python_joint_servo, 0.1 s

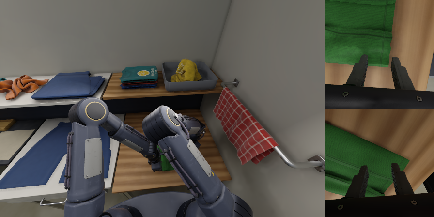R joints -48 69 -72 115 66 57 4, 394 -181 848, -8 14 -99, -86 -52 0, 37. L joints -12 57 17 120 -72 23 3, 335 -13 801, 0 -21 -98, -100 0 0, 37. Torso joints 533. Base. Head -5 43. Camera 56 -7 1552, 72 -6 -69, -8 -100 0
right.servo_j([-0.835, 1.212, -1.252, 2.009, 1.156, 1.001, 0.068])
right.gripper.move(0.037)
left.servo_j([-0.202, 0.998, 0.296, 2.088, -1.259, 0.401, 0.047])
left.gripper.move(0.037)
torso.move(0.533)
base.move(0.000, 0.000, 0.000)
head.move(-0.082, 0.758)

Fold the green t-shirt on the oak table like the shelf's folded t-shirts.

right.servo_j([-0.811, 1.203, -1.226, 2.062, 1.226, 0.987, 0.100])
left.servo_j([-0.210, 1.007, 0.288, 2.084, -1.269, 0.394, 0.058])
head.move(-0.080, 0.759)
